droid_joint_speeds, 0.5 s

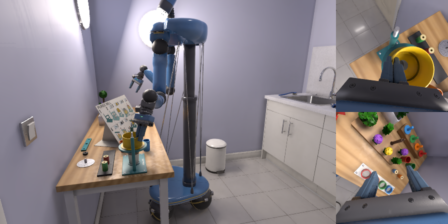R joints 0 -6 142 0 -106 102, 439 -216 259, 50 0 -87, 85 -21 49, 70. L joints 93 16 94 12 -83 156, 96 762 154, 18 45 -87, 93 -37 0, 6. Torso joints 802. Base. Camera -191 1641 526, 15 -96 -25, -99 -15 -2

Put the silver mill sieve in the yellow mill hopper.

[0.00, 0.00, 0.00, 0.00, 0.00, 0.00, 0.26, 0.00, 0.00, 0.02, 0.00, -0.02, 0.00, 0.78, 0.000, 0.000, 0.000, 0.000]
